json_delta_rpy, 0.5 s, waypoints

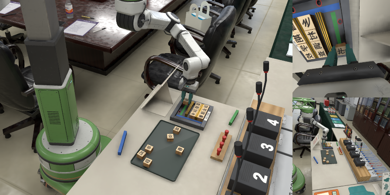R 637 -13 46, -1 0 -100, -92 40 1, 29. Base. Camera 429 -1313 1042, -1 80 -61, 100 3 3

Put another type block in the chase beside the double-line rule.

{"arm": {"position": {"x": 1.6, "y": 2.3, "z": -8.7}, "rotation": {"roll": 0.0, "pitch": -0.1, "yaw": 0.0}, "grip": 0.20}}
